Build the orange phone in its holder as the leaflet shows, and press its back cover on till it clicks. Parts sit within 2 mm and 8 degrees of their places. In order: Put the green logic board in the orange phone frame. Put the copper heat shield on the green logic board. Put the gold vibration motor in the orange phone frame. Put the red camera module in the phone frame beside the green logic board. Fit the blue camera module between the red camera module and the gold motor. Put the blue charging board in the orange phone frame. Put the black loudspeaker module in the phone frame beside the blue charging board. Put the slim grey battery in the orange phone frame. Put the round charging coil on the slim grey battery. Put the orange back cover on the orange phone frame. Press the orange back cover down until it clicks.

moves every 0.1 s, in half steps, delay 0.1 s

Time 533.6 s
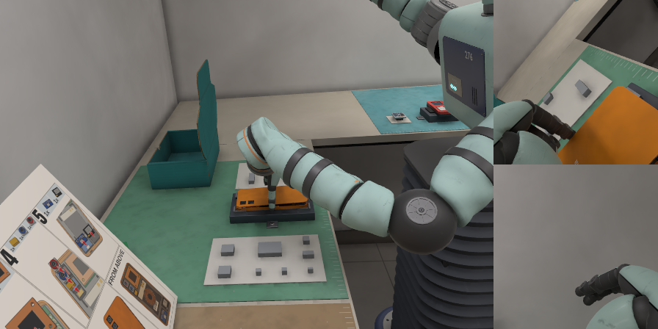C525 R519507472457552426410483540080t513490603i518589604m503590605e574501566 L503610443499600508496508400050t513503604i513418606m505462553e554582369

L502488499i500497499
L502480499t500501500i500496499
L503478500t500502500m500500501
L503480500t500504500i500496499m500501505
Lt500503500m500502506
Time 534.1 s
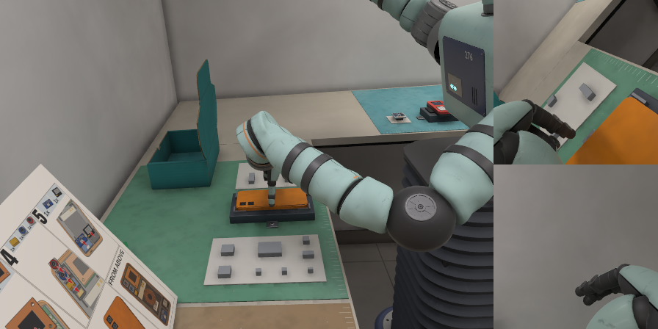C525 R519507472457552426410483540080t513490603i518589604m503590605e574501566 L504606443499600508496508400054t513506604i513416605m505462553e553581369

L502494499m500501506
Lm500500505
hold
Li500499500
Lt515493502i501494498m500499505
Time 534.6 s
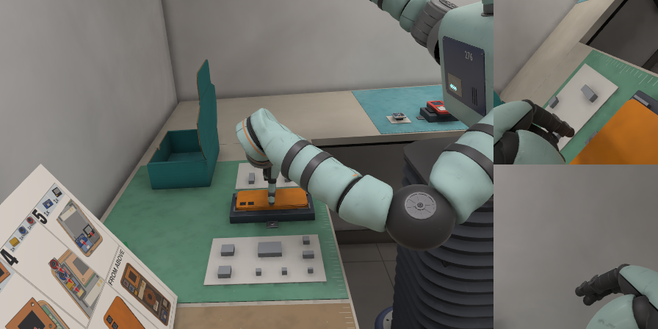C525 R519507472457552426410483540080t513490603i518589604m503590605e574501566 L503606442499600508496508400056t513508604i513414605m505464562e553580369

Lt540468497i504482492m499492526
Lt549444482i507472483m498457543
Lt530428466i508474481m499420525
Lt497433462i506483485m500421498
Lt482457474i503492492
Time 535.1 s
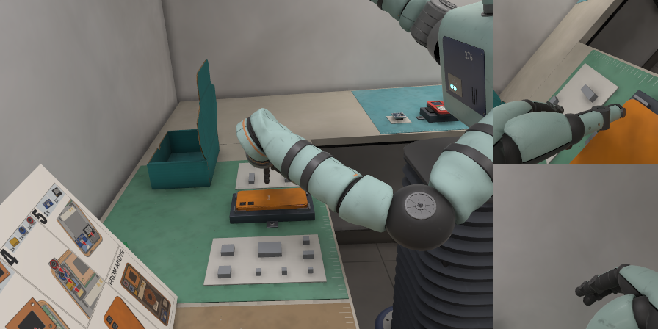C525 R519507472457552426410483540080t513490603i518589604m503590605e574501566 L503606442499600508496508400035t567444581i520387589m503405606e553580369

Lt487484491
Lt494498501i498503503m500499499
Lt496511508i493528518m499531515
Lt489523510i492557521m500572505
Lt480533506i496566512m501578474
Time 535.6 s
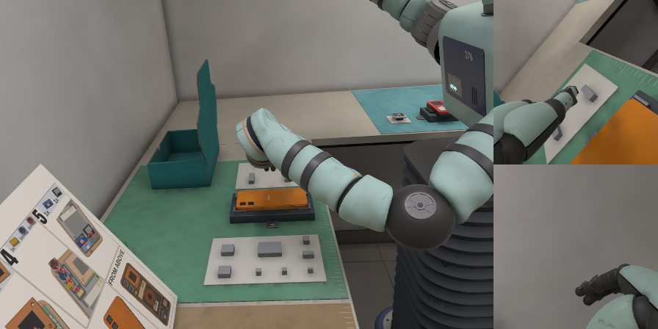C525 R519507472457552426410483540080t513490603i518589604m503590605e574501566 L503606442499600508496508400011t548422570i517400599m503396602e553580369

Lt473536496i499545502m502551460
Lt481525494
hold
Lt494506498m500501495
Lt497502498i500503499
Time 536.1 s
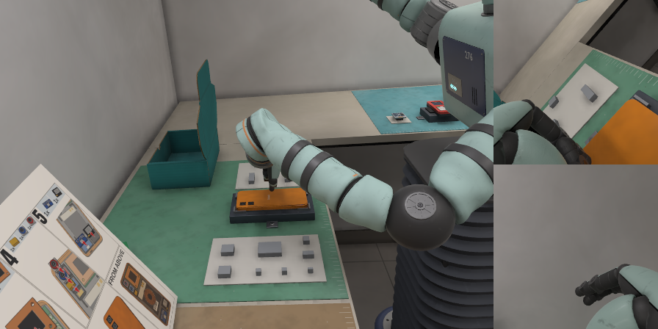C525 R519507472457552426410483540080t513490603i518589604m503590605e574501566 L503606442499600508496508400000t521461569i514455606m505463566e553580369

L500502503492500499500t498502499i501504499
L498506504485500497500t499501499m500500499
L499510506487500497500
L500510503
L503512500i500501500
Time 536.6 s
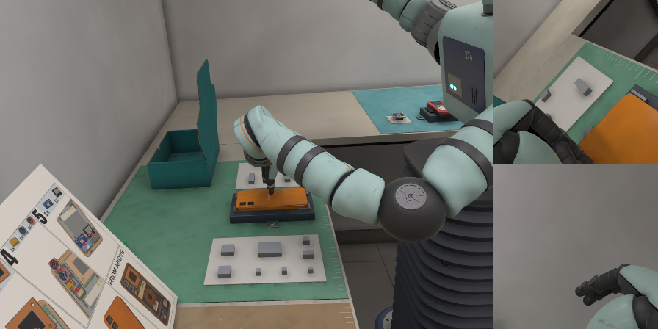C525 R519508472457552426410483540080t513490603i518589604m503590605e574501566 L503608443500600500496500400000t518463568i515459605m505463563e551578371

L504512499
L503512497
L502518496
L502522496
L502524496i499498501
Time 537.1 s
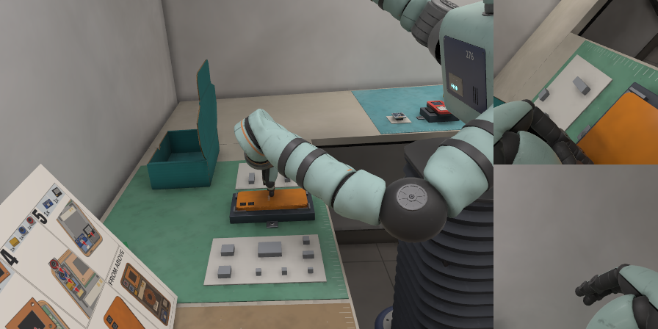C525 R520507472457552426410482540080t513490603i518589604m503590605e574501566 L503609444500600501496501400000t518463567i515462604m505463563e551579372

L502526493i499497501
L504528492i499495502
Li499496501
Li499495502
L502528490i499494502
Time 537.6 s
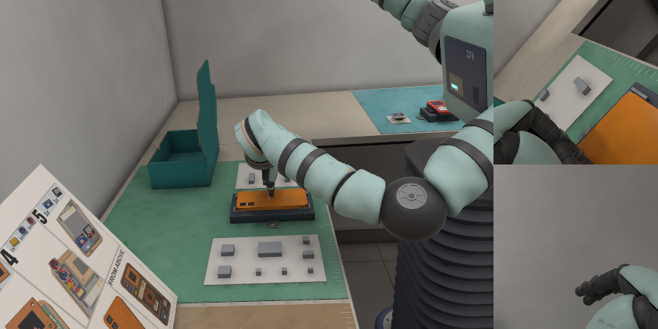C525 R520508472457552426410483540080t513490603i518589604m503590605e574501566 L503609444500600501496501400000t518463567i515464603m505463563e551580372

Li499494502
L502524490
L502514490i498493502
L502498490
L502472490i498493503
L504442492501500504500
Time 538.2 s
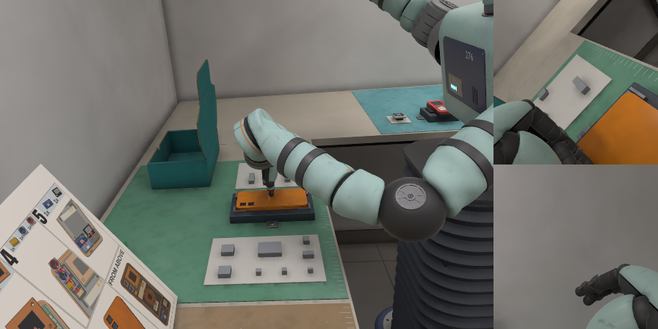C525 R519508472457552426410483540080t513490603i518589604m503590605e574501566 L503608443501600500496500400000t518463567i514459605m505463563e551579371

L507418481503500513500i500502500
L509410464504500523500
L511414447506500532500e523484447
L509426435506500539500i500502499
L508442434506500539500
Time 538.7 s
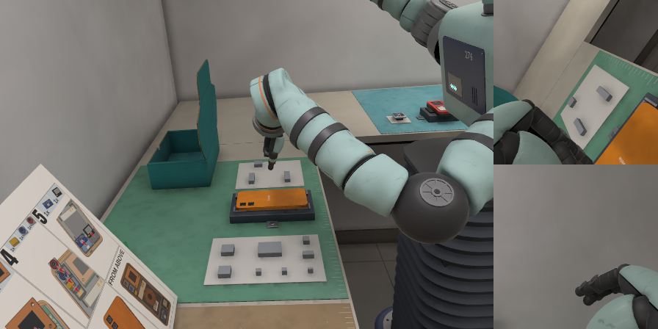C525 R519507472457552426410482540080t513490603i518589604m503590605e574501566 L504587434480598504496503400000t518463567i514459605m505463563e553572361

L507456440505500535500
L506466451504500530500i500501500
L507472461505500525500i500502500
L504480471503500519500i500501500
L503486479501500514500i500499500
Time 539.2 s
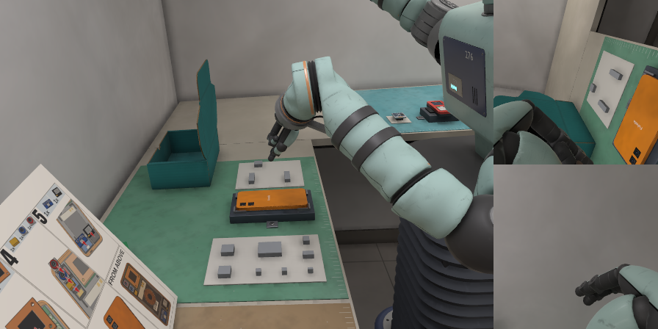C525 R519507471457552426410483540080t513490603i518589604m503590605e574501566 L504576420452587509495507400000t518463567i515461604m505463563e564573348

L502492490
L502496496
L502498499500500500500
Li500499501
Li500499500
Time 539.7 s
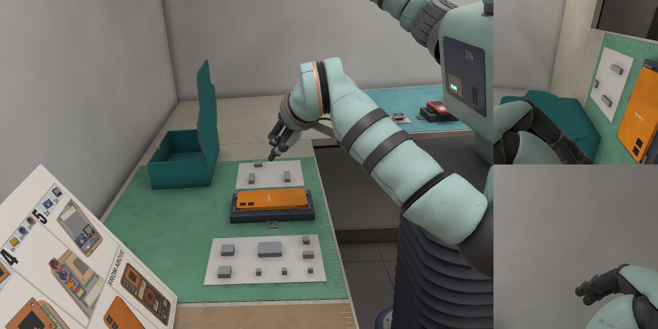C525 R519507471457552426410483540080t513490603i518589604m503590605e574501566 L504575417448585509495508400000t518463567i515462604m505463563e567574345

Lt500499506i499492502m500500503
Lt498507525i499476505m499496519
Lt496528536i501462503m498476537
Lt496543528i501462498m499455536
Lt497539512i502472496m500457522
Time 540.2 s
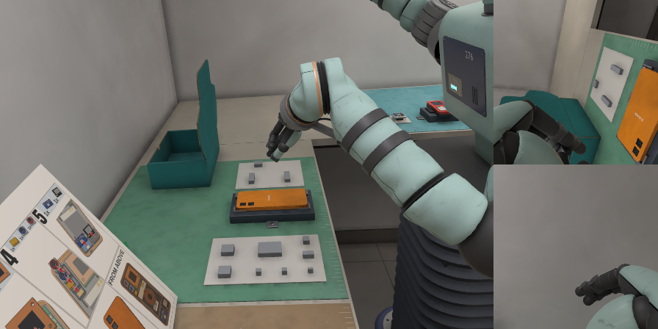C525 R519507471457552426410483540080t513490603i518589604m503590605e574501566 L504575417448585509495508400023t515477599i515432608m504452593e567574345

Lt499524500i502485496m499472506
Lt499510498i503493498m500485500
hold
Li501499500
hold
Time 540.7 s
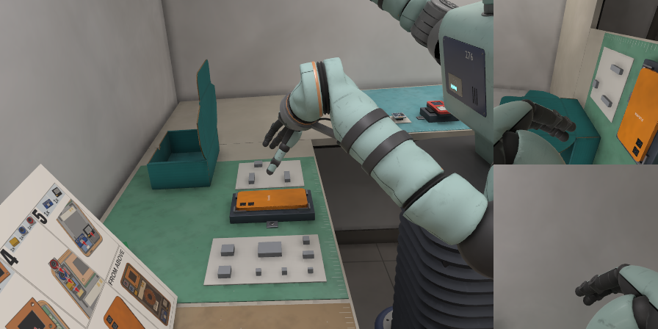C525 R519507471457552426410483540080t513490603i518589604m503590605e574501566 L504575417448585509495508400080t513510604i518411604m504411606e567574346

Lt500501500
hold
hold
hold
hold
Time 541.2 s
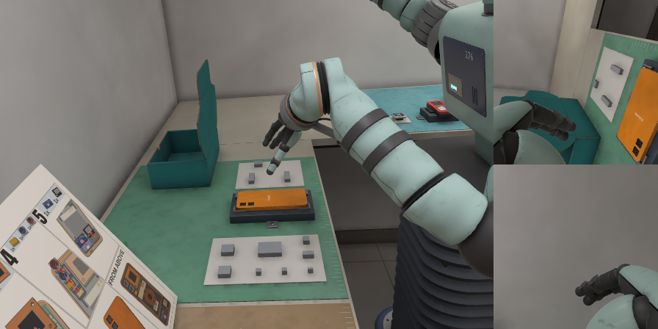C525 R519507471457552426410483540080t513490603i518589604m503590605e574501566 L504575417448585509495508400080t513511603i518411604m504410605e567574346

hold
hold
hold
hold
hold
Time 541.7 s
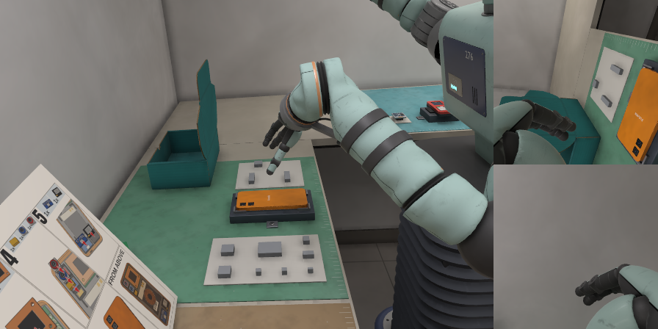C525 R519507471457552426410483540080t513490603i518589604m503590605e574501566 L504575417448585509495508400080t513511603i518411604m504410605e567574346

done
